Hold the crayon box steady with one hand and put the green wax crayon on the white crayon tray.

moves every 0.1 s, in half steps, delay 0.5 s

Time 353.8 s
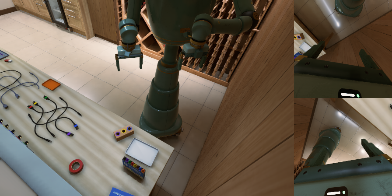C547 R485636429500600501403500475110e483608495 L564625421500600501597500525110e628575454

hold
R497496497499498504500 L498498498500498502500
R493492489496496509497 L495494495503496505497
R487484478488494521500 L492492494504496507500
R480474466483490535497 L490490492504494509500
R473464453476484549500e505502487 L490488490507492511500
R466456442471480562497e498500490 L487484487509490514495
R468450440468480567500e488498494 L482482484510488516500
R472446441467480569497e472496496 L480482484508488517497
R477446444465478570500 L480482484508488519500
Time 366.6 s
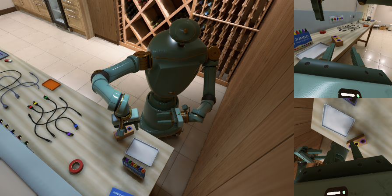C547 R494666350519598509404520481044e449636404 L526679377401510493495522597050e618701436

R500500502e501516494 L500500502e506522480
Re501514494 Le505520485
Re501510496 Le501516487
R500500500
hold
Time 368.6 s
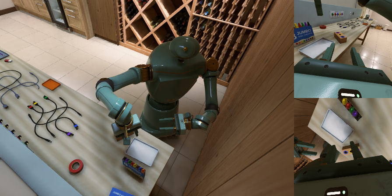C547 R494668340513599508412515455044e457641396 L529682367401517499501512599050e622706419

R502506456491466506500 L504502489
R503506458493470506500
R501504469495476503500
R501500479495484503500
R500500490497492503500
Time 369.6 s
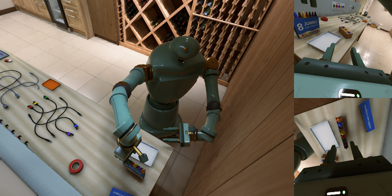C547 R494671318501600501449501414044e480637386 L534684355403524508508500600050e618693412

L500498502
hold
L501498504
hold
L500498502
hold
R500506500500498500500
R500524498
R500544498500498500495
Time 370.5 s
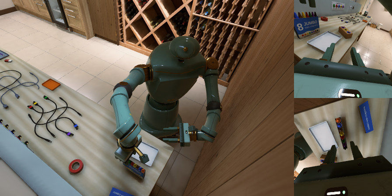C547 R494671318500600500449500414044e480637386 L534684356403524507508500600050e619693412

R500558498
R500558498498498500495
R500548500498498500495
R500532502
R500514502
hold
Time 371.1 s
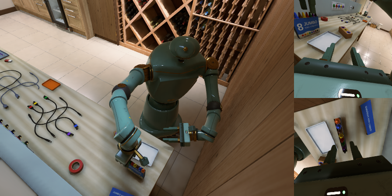C547 R494678317500600500451500413039e478640385 L534684356403524507508500600050e619693412

hold
R500498502500500500495
hold
R500498502500500500495
hold
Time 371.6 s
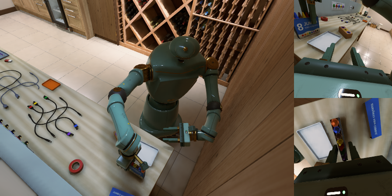C547 R494687317500600500451500413034e473647385 L534684356403524507508500600050e619693412

R500498502500500500495
hold
R498498500500500500495
hold
hold
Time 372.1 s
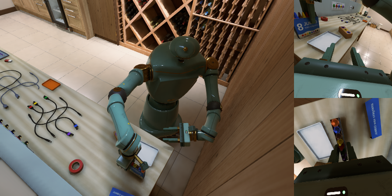C547 R495687317500600500451500413024e473647385 L534684356403524507508500600050e619693412

hold
R500500502500500500495
hold
R500490502
R500476502
R502464510
R508458525
R515466546500498498500
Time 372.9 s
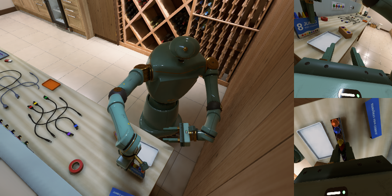C547 R494687317500600500451500413017e474646385 L534684356403524507508500600050e619693412

R521480565500496498500
R524494577500496500500
R526496578502496500500
R526496578502496500500
R527496580502496500500e461502525
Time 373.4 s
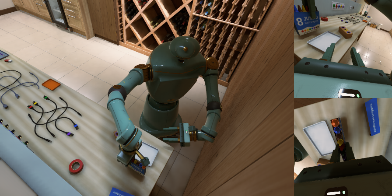C547 R495680320500600500451500413017e473643386 L534684356403524507508500600050e619693412

R527498580502496498500e466500522
R526498576502496498500e474506520
R522502569
R519508557502498500500
R513520540502498500500
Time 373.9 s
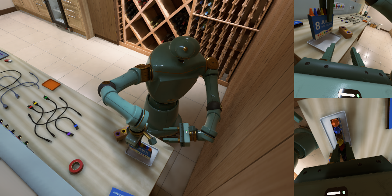C547 R502679339499600499455499411017e459644393 L534684356403524507508500600050e619693412

R506530519
R504530507
R500524502500500500500
R500514502
hold
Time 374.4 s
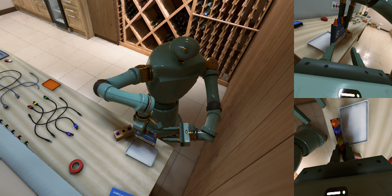C547 R507680356500600500457500410017e452646398 L534684356403524507508500600050e619694412

R500500502
hold
hold
R500500502500500498509 L491498488
L482498475502500500497
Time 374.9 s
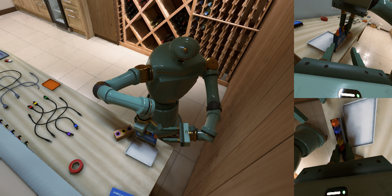C547 R508687358500600500457500410017e450650398 L534684356403524507508500600050e619694412

R500500500500500500509 L471498472
R500500500500500500509 L466500475500500500497
R500500502500500500509 L464502486
R498500502500500500509 L469504497498498498497
L480504501
L492500502500498500497
hold
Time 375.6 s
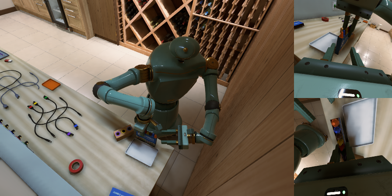C547 R508687358500600500457500410018e450650398 L531684352403524508508499600047e613689410

R500500502 L500498502500500500497
hold
L500498500500500500497
hold
L500498502500500500497
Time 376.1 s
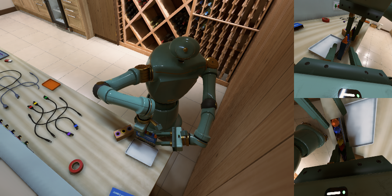C547 R508687358500600500457500410018e450650398 L524685350403524508508500600038e607685410

hold
L500500502500500500497
hold
L500498500500500500497
L500498500
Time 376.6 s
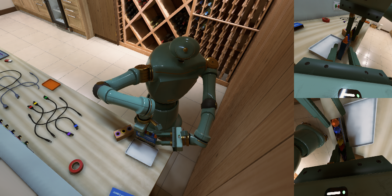C547 R508687358500600500457500410018e450650398 L524685350403524508508499600032e607685410

L500498502500500500497
hold
R500500500500500500514
hold
hold
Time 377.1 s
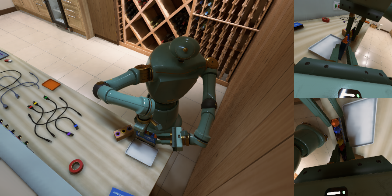C547 R508687358500600500457500410018e450650398 L524685350403524508508499600023e607685410

hold
R500496502
R500484502
R500472502
R500464502
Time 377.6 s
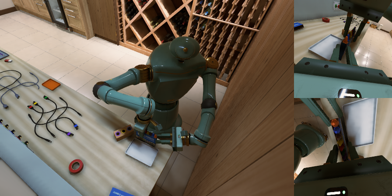C547 R508687358500600500458500409032e450650398 L524685350403524508508499600020e607685410

R500466502
R500478502
hold
hold
hold
R500498502500500500497
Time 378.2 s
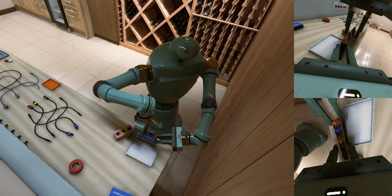C547 R508682358500600500457500410032e451648398 L524685350403524508508499600020e607685410

R498498502
R497498503500500500497
hold
R498498502498498500497
hold
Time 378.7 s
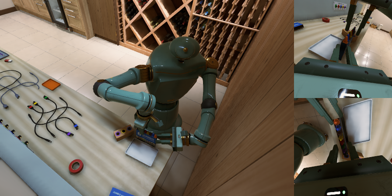C547 R508680358500600500457500410029e452646398 L524685350403524508508499600020e607685410

R500498502500500500497
hold
R500500502500500500497
hold
R500498500500500500497
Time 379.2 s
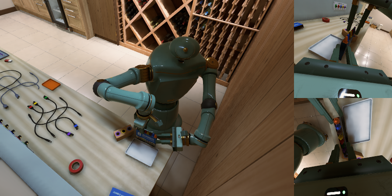C547 R508680358500600500458500409023e451646399 L524685350403524508508499600020e607685410

hold
R500498502500500500497
hold
R500498502500500500497
hold
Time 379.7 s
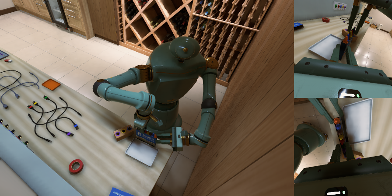C547 R508680358500600500458500409014e451646399 L524685350403524508508499600020e607685410

hold
hold
R498488502
R498478502
R500470502
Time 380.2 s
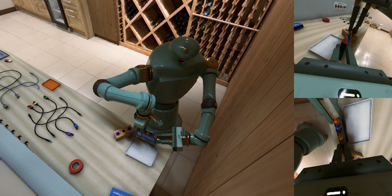C547 R508679358500600500458500409009e451646398 L524685350403524508508499600020e607685410

R500468502
R500468502
R500474502
R500484502
hold
hold
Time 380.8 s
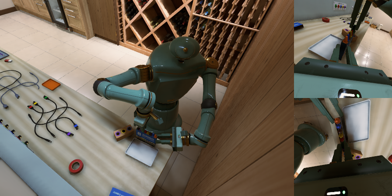C547 R508675358500600500458500409009e452644399 L524685350403524508508499600020e607685410

hold
R500484502
R500470502
R500458502
R498452502
R498450502
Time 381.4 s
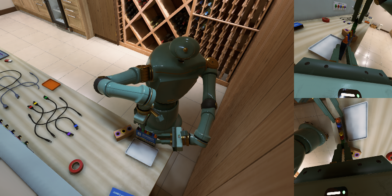C547 R508671358500600500458500409009e453641399 L524685350403524508508499600020e607685410

R498452500
R497458495
R496468484500498500500
R503480469500490500500
R512490454498482500500
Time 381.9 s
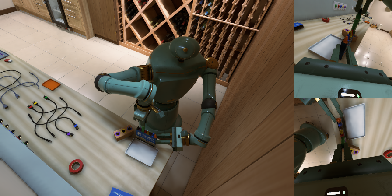C547 R508663358500600500458500409009e455636400 L524685350403524508508499600020e607685410

R520502442498474500500
R524510435498468500500
R524526435498468500500
R523540441498472500500
R518552453498478500500
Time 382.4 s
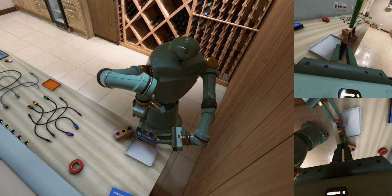C547 R507654354500600500461500408009e460629400 L524685350403524508508499600020e607685410

R515558460498482500500
R513560466498484500500
R512560471500486500496
R506552482500492500500
R503538495
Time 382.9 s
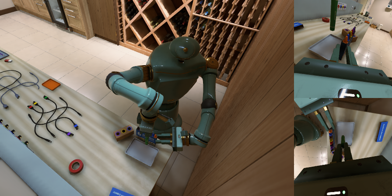C547 R513659338500600500485500401009e472629393 L524685350403524508508499600020e607685410

R500520502498500500509
hold
hold
hold
hold
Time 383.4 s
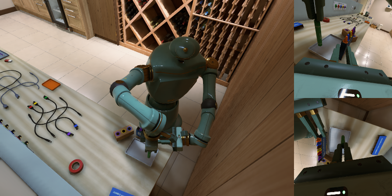C547 R516674330500600501498501400008e476637387 L524685350403524508508499600020e607685410

hold
R500504500500498498509
R500508500
R500512502
R500510502
hold
R498502502500500500512
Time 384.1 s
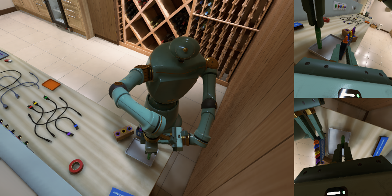C547 R516677330500600500498500400009e475639387 L524685350403524508508499600020e607685410

hold
R500500502500502500500
R500502502500516500500
R500508500500532500500
R498512500500540500500
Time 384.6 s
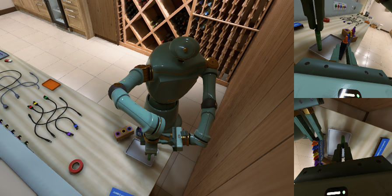C547 R516679330501600500499500400021e474641387 L524685350403524508508499600020e607685410

R500512502500540500500
R500512502500540500500
R500512502500536500500
R500506502500522500500
hold
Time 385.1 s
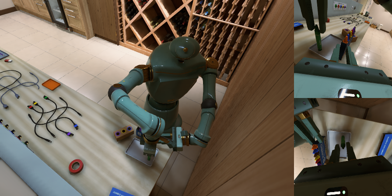C547 R516681330500600500484500401021e473642386 L524685350403524508508499600020e607685410

hold
R500500500500500500497
hold
R500498502500500500497
hold
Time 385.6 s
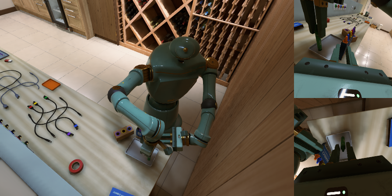C547 R516684330500600500457500410021e473645386 L524685350403524508508499600020e607685410

R500498502500500500497
hold
hold
hold
R493498506
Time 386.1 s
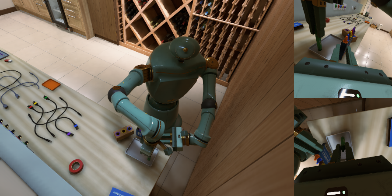C547 R516684330500600500457500410015e473645386 L524685350403524508508499600020e607685410

R487498507500500500496
R482500510500500500509
R480500511
R476504514
R471506515500500500500
R469510515
